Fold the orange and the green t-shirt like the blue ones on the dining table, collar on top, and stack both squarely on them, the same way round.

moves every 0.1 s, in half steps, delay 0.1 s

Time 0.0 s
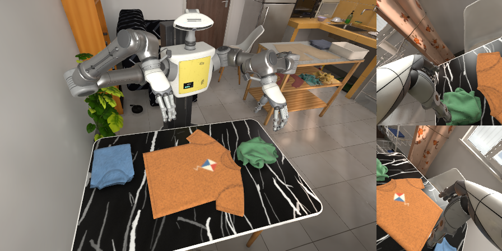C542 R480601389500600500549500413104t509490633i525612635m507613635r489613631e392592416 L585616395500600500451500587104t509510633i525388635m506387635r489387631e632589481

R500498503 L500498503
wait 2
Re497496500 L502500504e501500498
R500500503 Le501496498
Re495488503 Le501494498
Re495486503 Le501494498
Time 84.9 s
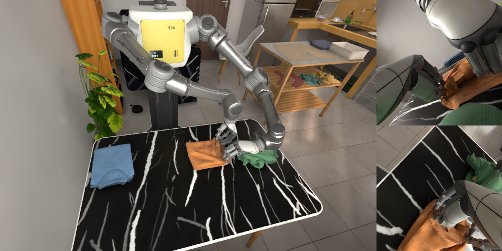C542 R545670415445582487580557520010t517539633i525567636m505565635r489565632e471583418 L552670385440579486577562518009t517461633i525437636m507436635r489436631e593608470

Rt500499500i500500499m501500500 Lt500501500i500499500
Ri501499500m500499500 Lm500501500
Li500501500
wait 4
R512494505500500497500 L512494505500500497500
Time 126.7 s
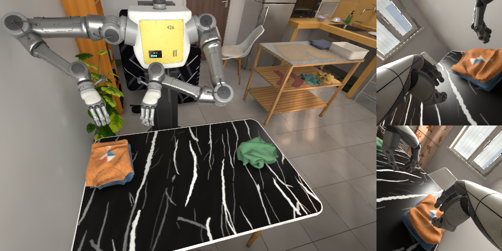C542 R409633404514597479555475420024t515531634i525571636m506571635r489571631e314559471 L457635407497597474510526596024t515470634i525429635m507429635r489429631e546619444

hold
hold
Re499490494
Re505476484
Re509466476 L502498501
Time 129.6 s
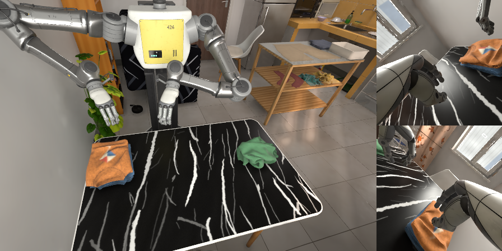C542 R421631402514597481557476421024t515531634i525571636m506571635r489571631e327540442 L479633408497598478517522596024t515470634i525429635m507429635r489429631e570613451

R548490495502498504500e562466427 L590486504506508499500e592456555
R546490494500496503500e555478439 L590486504506508499500e590450558
R529494496e535488464 L586488506506506499500e583446560
R510496500 L556492504503504500500
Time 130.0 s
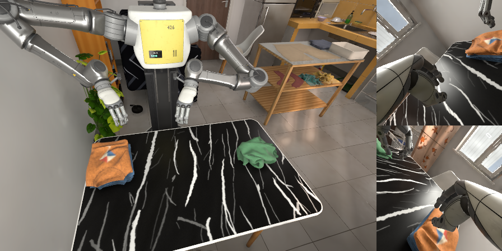C542 R429630401513598482558478422024t515531634i525571636m506571635r489571631e340533428 L496631408496598483522518596024t515470634i525429635m507429635r489429631e591604463

hold
hold
R499500502
L502498501
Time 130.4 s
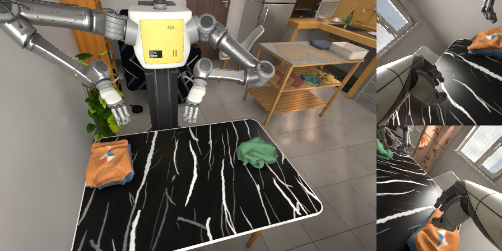C542 R432629401513598482559478422024t515531634i525571636m506571635r489571631e341532426 L506629408496599484525516595024t515470634i525429635m507429635r489429631e598599468

hold
R509498495502500501500 L519496502500502500500
R520498475503502503500e516506480 L553494502501508498500
R533498460505504504500e520514472 L581494502504512498500
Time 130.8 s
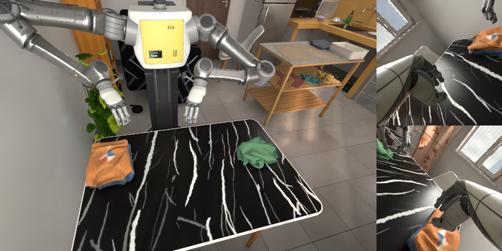C542 R432629400513598483559479422024t515531634i525571636m506571635r489571631e342532425 L507629408496599485525516595024t515470634i525429635m507429635r489429631e599598469

R537500455505502504500e525516469 L593492504504514498500
R537500455505502504500e525516469 L593492504503514500500
R534498455503504503500e528512469 L591490502503512500500
R534498455503504503500e538504466 L588490503503512500500
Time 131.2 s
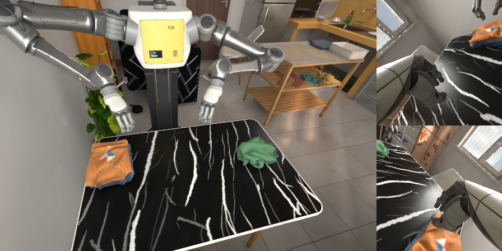C542 R439630392510599487558483421024t515531634i525571636m506571635r489571631e347535419 L523628408496599487534513593024t515470634i525429635m507429635r489429631e612583485

R535498454503502503500 L588490503503514500500
R535498454505502504500 L590492501503514500500
R534498455505502504500e543496470 L590492501504512498500
R537498461503502503500e538506472 L588494503504514498500
